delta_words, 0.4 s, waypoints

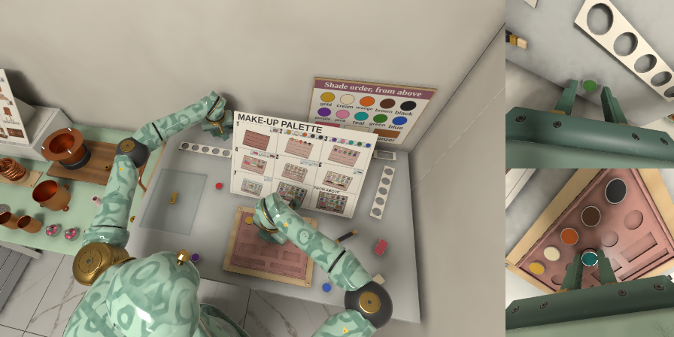R 14 903 292, 0 100 -1, 76 0 -65, 24. L -176 905 717, -4 97 23, -98 0 -18, 40. Base. Camera 935, -4 86 52, 100 5 0

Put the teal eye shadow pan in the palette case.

R down 5 tipaway 0 open 10 L down 11 away 3 tipaway 0 close 24 B500500500
